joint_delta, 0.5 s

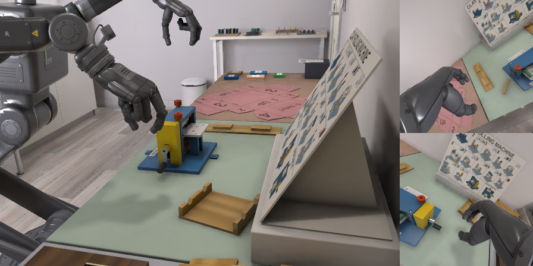R joints 40 98 -33 106 85 -51 35, 459 -488 157, 5 17 -98, 97 -26 1, 30, tips 15 24 125, 23 69 125, 6 69 125, -10 40 66, -21 39 60. L joints 125 14 -96 94 82 -74 69, 512 -55 273, 0 1 -100, -97 25 0, 60, tips 15 -9 124, 24 -84 125, 6 -85 125, -10 -40 66, -21 -39 60. Torso joints 206. Base. Camera 599 -1220 402, -4 94 -34, 100 2 -5

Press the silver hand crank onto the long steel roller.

done
